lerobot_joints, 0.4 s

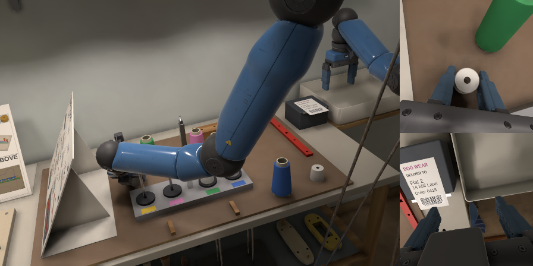R joints 4 26 88 0 -114 -4, 577 -251 159, 0 0 -100, 0 -100 0, 94. L joints 48 20 66 37 -74 104, 523 517 32, 57 -22 -79, -36 -93 0, 38. Torso joints 733. Base. Camera -410 529 694, 84 -21 -51, -30 -95 -10
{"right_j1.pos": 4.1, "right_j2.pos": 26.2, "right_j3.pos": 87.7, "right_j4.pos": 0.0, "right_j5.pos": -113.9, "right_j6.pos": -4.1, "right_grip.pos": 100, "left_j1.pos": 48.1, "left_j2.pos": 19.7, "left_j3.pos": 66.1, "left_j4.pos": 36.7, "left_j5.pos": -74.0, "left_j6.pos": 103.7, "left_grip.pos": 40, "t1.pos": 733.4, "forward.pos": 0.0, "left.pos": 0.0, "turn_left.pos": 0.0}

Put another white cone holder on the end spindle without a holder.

{"right_j1.pos": 4.1, "right_j2.pos": 26.1, "right_j3.pos": 87.8, "right_j4.pos": 0.0, "right_j5.pos": -113.9, "right_j6.pos": -4.1, "right_grip.pos": 100, "left_j1.pos": 48.6, "left_j2.pos": 16.5, "left_j3.pos": 81.3, "left_j4.pos": 34.9, "left_j5.pos": -82.7, "left_j6.pos": 112.5, "left_grip.pos": 0, "t1.pos": 733.4, "forward.pos": -0.1, "left.pos": 0.1, "turn_left.pos": 0.0}
